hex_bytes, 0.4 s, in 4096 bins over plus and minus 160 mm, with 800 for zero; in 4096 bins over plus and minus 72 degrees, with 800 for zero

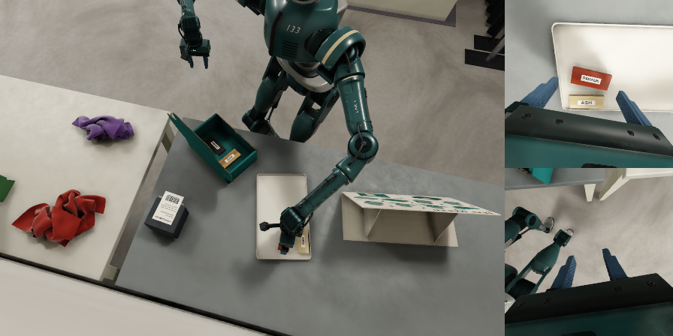R -235 1107 986, 0 100 0, -100 0 9, 50. L 106 1219 297, -1 100 0, 21 1 98, 108. Base. Camera 1289, -1 91 42, 100 1 0

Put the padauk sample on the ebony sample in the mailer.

8008008008008008008BA7CE838941800800800050800800800
